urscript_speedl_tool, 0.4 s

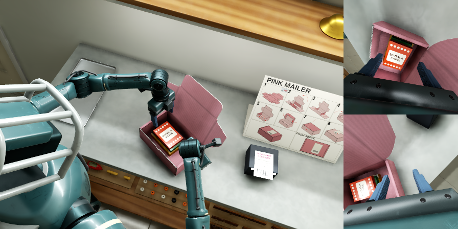R 188 1047 497, 32 90 31, 56 9 -82, 58. L 40 1049 673, 11 99 -12, 65 1 76, 86. Base. Camera 1186, 6 84 55, 100 -7 0

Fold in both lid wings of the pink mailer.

speedl(in_tool([0.042, 0.057, -0.036, 0.06, -0.70, 1.58]), a=5) # right
rq_move(120) # right
speedl(in_tool([0.190, 0.056, -0.124, 0.04, -0.78, -0.62]), a=5) # left
rq_move(55) # left
set_base([0.000, 0.000, 0.000])
